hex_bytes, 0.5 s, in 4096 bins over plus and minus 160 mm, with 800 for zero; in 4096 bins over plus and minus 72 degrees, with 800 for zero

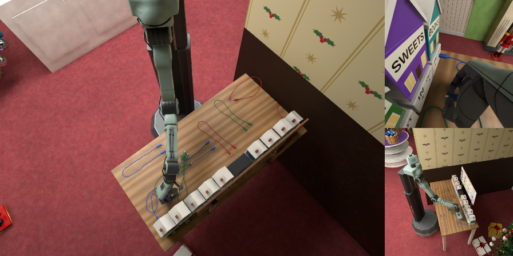R -175 1469 154, 34 90 -27, -86 18 -48, 0, tips 20 42 128, 25 68 132, 8 54 76, -13 52 67. Base. Camera 1485, -4 92 38, 100 4 0

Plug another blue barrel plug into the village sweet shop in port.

7768D386D72A87A768FF98128687C081779E7B8800800800800800800800800800
